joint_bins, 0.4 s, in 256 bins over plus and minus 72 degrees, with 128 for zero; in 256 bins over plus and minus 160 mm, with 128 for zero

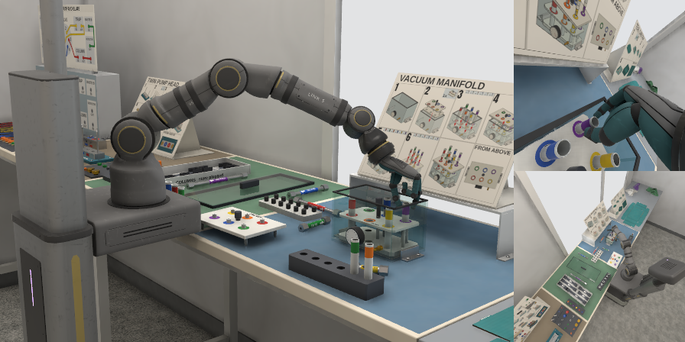R joints 41 51 -5 64 -26 30 44, 495 -461 111, 2 -6 -100, 38 -92 7, 12, tips 13 22 104, 13 54 106, 5 38 53. Torso joints 583. Base. Camera -734 -1439 553, 61 76 -23, 78 -63 0

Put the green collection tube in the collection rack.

129 126 129 127 129 130 127 32 128 130 128 129 128 127 128 127 133 128 128 128 128
